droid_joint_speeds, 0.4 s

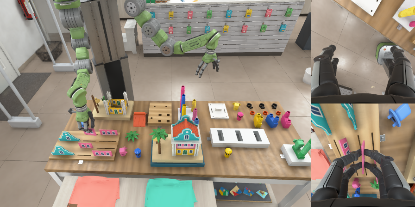R joints 16 -11 50 64 138 118 -18, 498 -326 107, 10 -6 -99, -78 62 -12, 0, tips 18 -7 146, 18 7 146, -18 7 146, -18 -7 146. L joints 42 38 -5 85 107 162 156, 464 537 202, 0 0 -100, 0 -100 0, 126, tips 18 74 147, 18 -74 147, -18 -74 147, -18 74 147. Torso joints 834. Base. Camera 1361 -267 986, -67 30 -68, 44 90 -4

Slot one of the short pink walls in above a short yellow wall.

[-0.49, -0.45, 0.45, 0.43, -0.79, 1.06, 1.38, 1.00, 0.000, 0.000, 0.000, 0.000, 0.000, 0.000, 0.000, 0.000, 0.000, 0.000, 0.000, 0.000, -0.01, 0.00, 0.00, 0.00, 0.00, 0.00, 0.01, 0.00, 0.000, 0.000, 0.000, 0.000, 0.000, 0.000, 0.000, 0.000, 0.000, 0.000, 0.000, 0.000, 0.000, 0.000, 0.000, 0.000]
